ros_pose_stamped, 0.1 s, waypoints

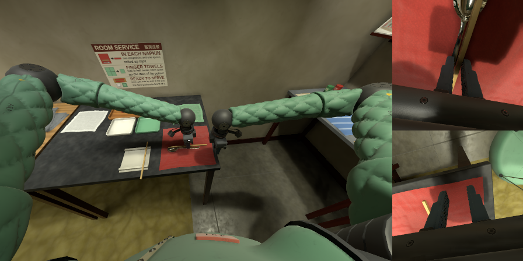R 527 -159 871, 0 0 -100, -100 1 0, 30. L 607 -15 826, 0 0 -100, 100 5 0, 13. Base. Head -7 46. Camera 139 -2 1434, 69 -9 -72, -12 -99 1
right_pose: {position: {x: 0.5268, y: -0.1592, z: 0.8709}, orientation: {x: -0.705, y: 0.709, z: 0.001, w: 0.001}}
right_gripper: {position: 0.0295}
left_pose: {position: {x: 0.6066, y: -0.0153, z: 0.8262}, orientation: {x: -0.688, y: -0.725, z: 0.002, w: 0.001}}
left_gripper: {position: 0.0130}
base: {forward: 0.0000, left: 0.0000, turn_left: 0.000}
head: {pan: -0.122, tilt: 0.800}

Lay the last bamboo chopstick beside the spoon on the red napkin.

right_pose: {position: {x: 0.5271, y: -0.1585, z: 0.8711}, orientation: {x: -0.705, y: 0.709, z: 0.001, w: 0.001}}
left_pose: {position: {x: 0.6070, y: -0.0148, z: 0.8291}, orientation: {x: -0.690, y: -0.724, z: 0.001, w: 0.000}}
base: {forward: 0.0000, left: -0.0003, turn_left: 0.000}
head: {pan: -0.123, tilt: 0.800}
